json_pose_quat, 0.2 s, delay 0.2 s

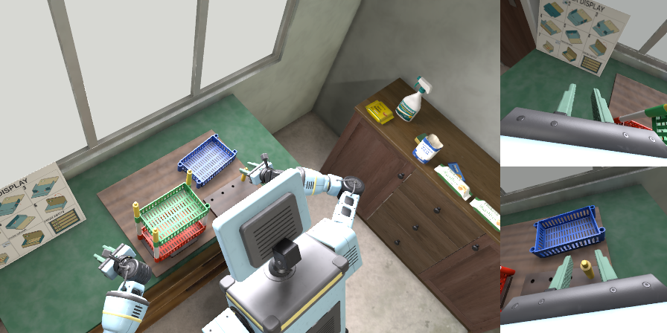R 572 -313 940, 80 6 -60, 7 -100 0, 42. L 554 387 1055, 79 20 -57, 25 -97 -1, 30. Base. Camera -17 516 2545, 31 -44 -84, -64 -75 16
{"right": {"position": [0.572, -0.313, 0.940], "rotation": [0.018, -0.893, -0.033, -0.449], "gripper": 0.042}, "left": {"position": [0.554, 0.387, 1.055], "rotation": [0.060, -0.881, -0.108, -0.457], "gripper": 0.030}, "base": [0.000, 0.000, 0.000]}

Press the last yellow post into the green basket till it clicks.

{"right": {"position": [0.572, -0.314, 0.906], "rotation": [0.018, -0.893, -0.033, -0.448]}, "left": {"position": [0.554, 0.387, 1.054]}}
